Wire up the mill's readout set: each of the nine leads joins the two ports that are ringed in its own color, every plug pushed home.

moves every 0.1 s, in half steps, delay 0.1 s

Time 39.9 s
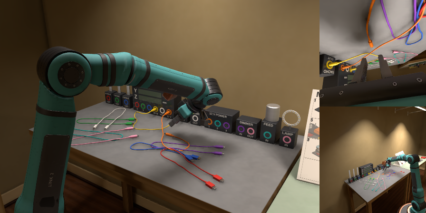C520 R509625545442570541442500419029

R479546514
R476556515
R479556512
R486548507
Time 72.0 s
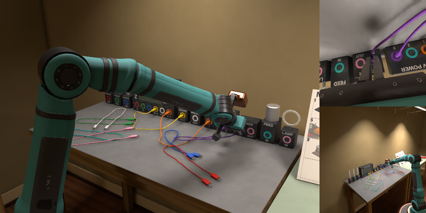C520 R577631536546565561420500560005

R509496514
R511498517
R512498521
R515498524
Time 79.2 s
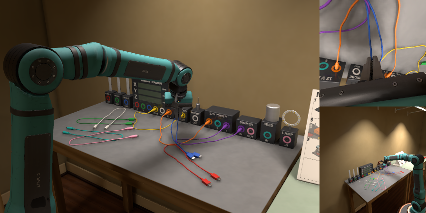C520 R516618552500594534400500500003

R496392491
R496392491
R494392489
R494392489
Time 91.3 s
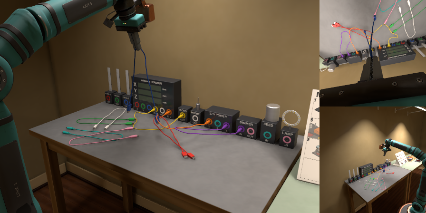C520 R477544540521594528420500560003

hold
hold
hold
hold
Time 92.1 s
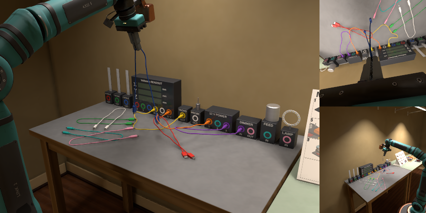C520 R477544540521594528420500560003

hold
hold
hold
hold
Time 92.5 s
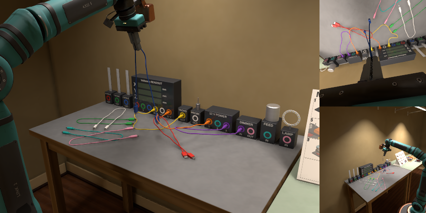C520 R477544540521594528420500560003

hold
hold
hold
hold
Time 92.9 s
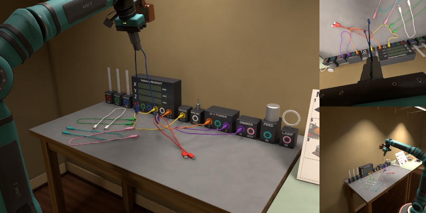C520 R477544540521594528420500560003

hold
hold
hold
hold
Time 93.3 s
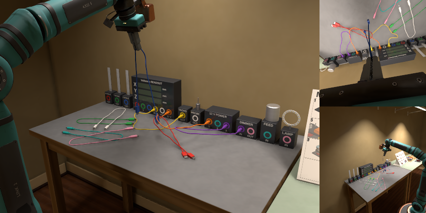C520 R477544540521594528420500560003

hold
hold
R497498495500486500500
R497498493500470500500
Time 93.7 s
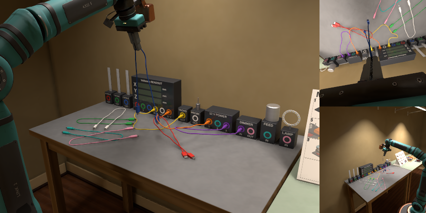C520 R477544540521594528420500560003

R496500491500450500500
R494500489500438500500
R493500486500430500500
R491498484500428500500
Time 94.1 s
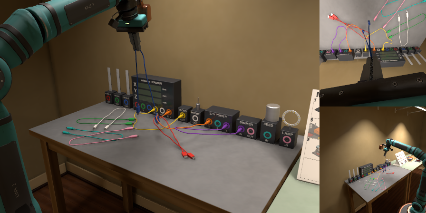C520 R477545539511594532405500531003

R491498484500428500500
R493500484500428500500
R493500484500426500500
R494500482500426502500
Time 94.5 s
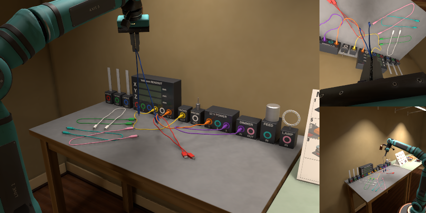C520 R475545537497594534401500489003

R492498482500426502500
R492498482500426502500
R492498482500426500500
R494500482500428500500
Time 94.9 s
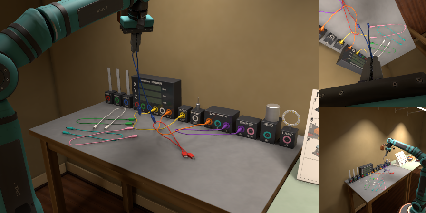C520 R474545534482594529414500449003

R494500480500432500500
R494500482500438500500
R495500485500448502500
R496500489500462502500
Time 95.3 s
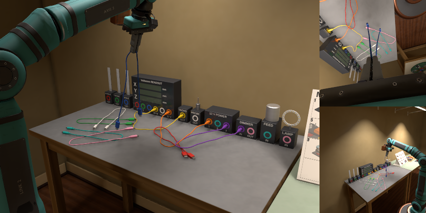C520 R473546531473594521438500421003

R498498491500476502500
hold
hold
R498498498
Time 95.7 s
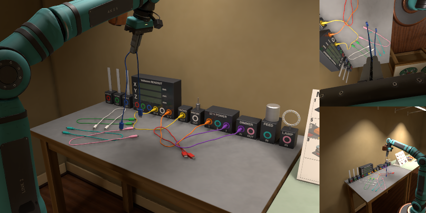C520 R473546531470594518447500415003

hold
hold
hold
R498496498500500498500
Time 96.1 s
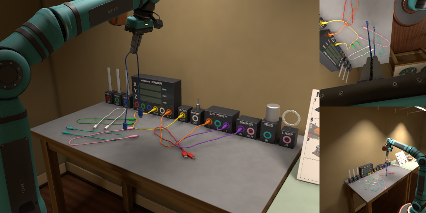C520 R473546531470594518447500415003

hold
hold
R498498498
hold
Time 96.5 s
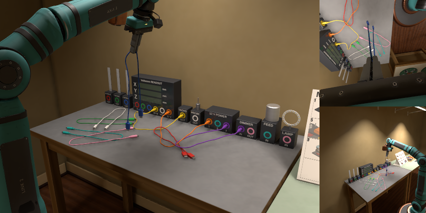C520 R473546531471594518447500415003

hold
hold
hold
hold
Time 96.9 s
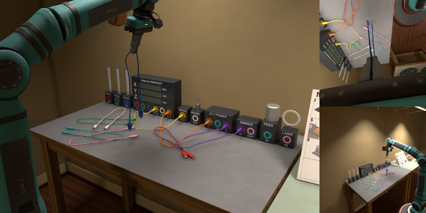C520 R473546531471594518447500415003

hold
hold
hold
hold
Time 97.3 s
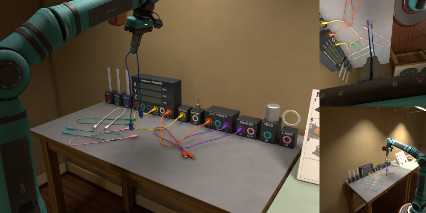C520 R473546531471594518447500415003

hold
hold
hold
hold
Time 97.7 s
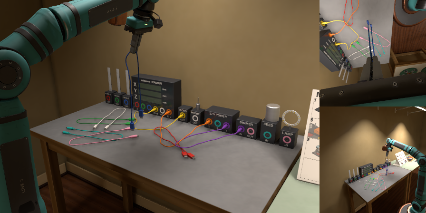C520 R473546531471594518447500415003

hold
hold
hold
hold
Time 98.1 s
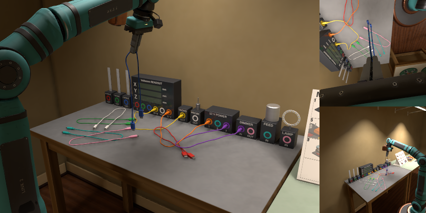C520 R473546531471594518447500415003

hold
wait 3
R499498496500506500500
R497500495500510502500
R494500491502518502500
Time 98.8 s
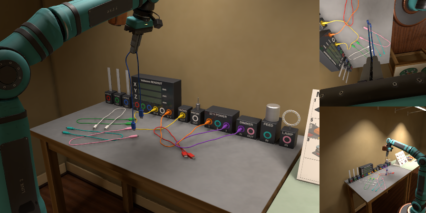C520 R473546531471594518447500415003

R492500490502524502500
R491502486503532503500
R489504483503538503500
R488504481505546503500
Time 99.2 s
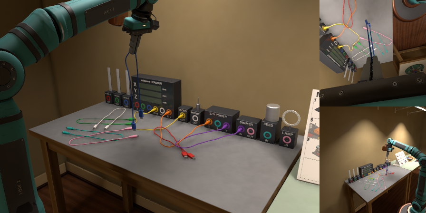C520 R472546529472593522436500423003

R484504478505552503500
R483506474507560504500
R484508472507566504500
R482508470509570504500
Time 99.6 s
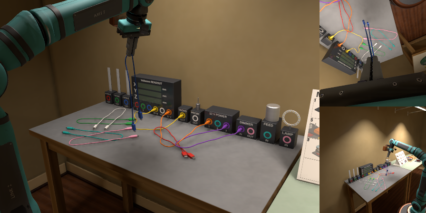C520 R470548526479592534415500448003

R482508470510572502500
R482508470510572500500
R480508467510570500500
R480508467510570500500
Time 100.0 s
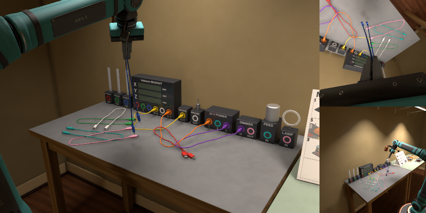C520 R467549521494590544401500487003

R482510468510570500500
R484520470509568498500
R484530470507562497500
R488544471505554497500
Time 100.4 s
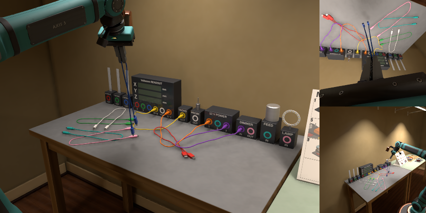C520 R464552516513587547404499526003

R494552470505546497500
R504564470503540497500
R513572468502534498500
R524584464500526500500
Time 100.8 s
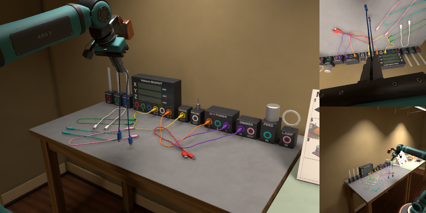C520 R464562511526586544414500551003

R533592460498518502500
R546602457495510503500
R555606452493506503500
R566608449493502505500
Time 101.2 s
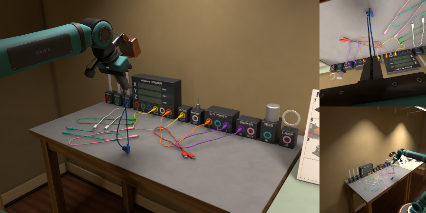C520 R469575506530586541420499559003

R573606444491502504500
R580604439491500504500
R586600434491500504500
R588600435491500506500
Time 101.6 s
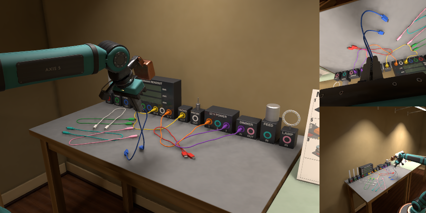C520 R481593497528589537420500560003

R588600433491500506500
R586602434491500506500
R581604436491500504500
R574598440491500504500
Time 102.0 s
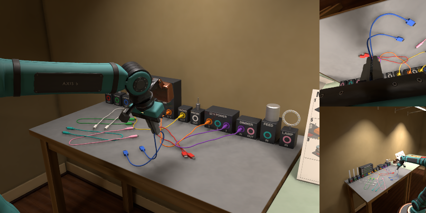C520 R497612485523592533420499560003

R567590445
R558580451493500503500
R548572457
R539560463496502501500
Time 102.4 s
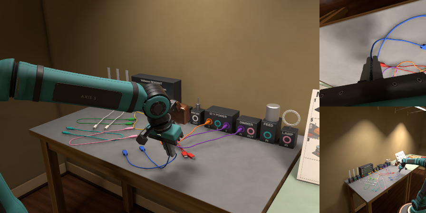C520 R508628476521593529420500560003

R531552470
R521540478498500502500
R514530484498500502519
R506516491
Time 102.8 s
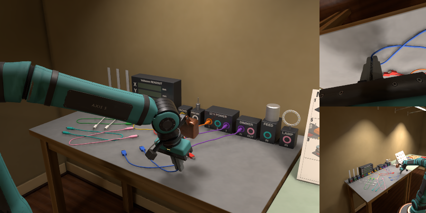C520 R513637471521594528420500560004

R503506495
hold
hold
R498498500
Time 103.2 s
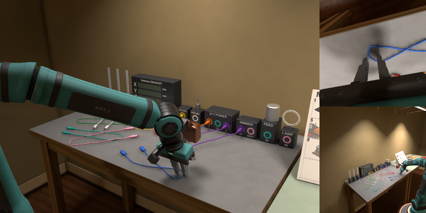C520 R514638470520594527420500560022

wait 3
R498474500
R498448500
R498408500
R497382503500498500500
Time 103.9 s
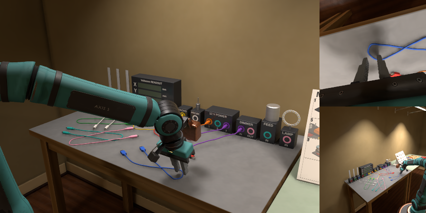C520 R514635470520594527420500560022

R491368525500492500500
R483376552500482500500
R472418592500470500500
R463464625502460500500
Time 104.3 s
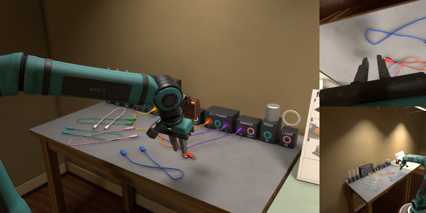C520 R512613475519594528417500556022

R456502646502454500500
R453518654502450500500
R450524655502450500500
R448524657502448500500
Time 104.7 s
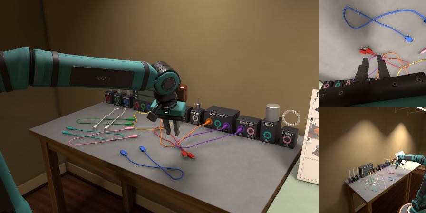C520 R507612495512594531407500536022

R448526657502450500500
R450526655502448500500
R450526655502450500500
R451526651502450502500
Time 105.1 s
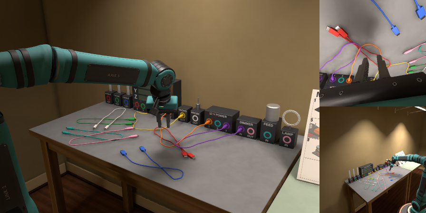C520 R499616521503594533400501508022

R456526640502456502500
R460530618502462502500
R472534584502474500500
R483534550
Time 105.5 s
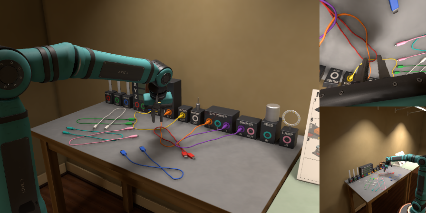C520 R492621547493594533402500480022

R491526523502494500500
hold
hold
hold
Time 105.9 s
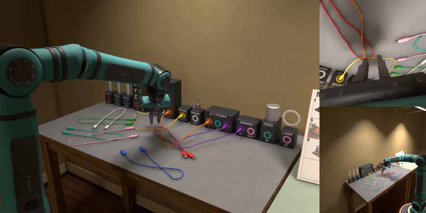C520 R490626551492594533403500476022

hold
R497512505500500500497
R495526513
R493546523
R493556525
